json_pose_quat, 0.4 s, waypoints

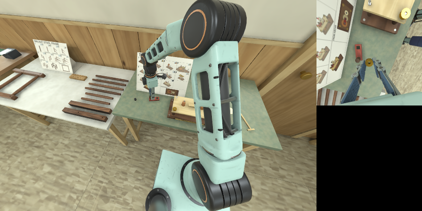R 446 331 116, 0 0 -100, -83 -56 0, 27. Base. Camera -11 155 692, 55 16 -82, 27 -96 0
{"arm": {"position": [0.446, 0.331, 0.116], "rotation": [0.002, -0.885, 0.467, 0.000], "gripper": 0.027}, "base": [0.000, 0.000, 0.000]}

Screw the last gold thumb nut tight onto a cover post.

{"arm": {"position": [0.473, 0.250, 0.137], "rotation": [-0.003, -0.990, 0.143, -0.001], "gripper": 0.000}}
